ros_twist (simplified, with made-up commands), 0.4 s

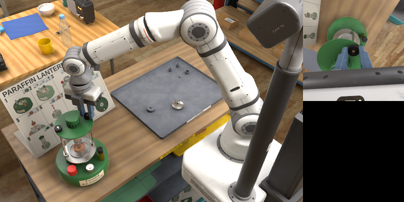R 419 413 274, -1 0 -100, -86 -51 1, 24. Base. Camera -321 721 1074, 56 -45 -69, -63 -78 0

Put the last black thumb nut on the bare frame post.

twist: {linear: {x: -0.002, y: 0.001, z: -0.005}, angular: {x: -0.01, y: -0.02, z: -0.91}}
gripper: {position: 0.000}
cmd_vel: {linear: {x: 0.000, y: 0.000}, angular: {z: 0.000}}
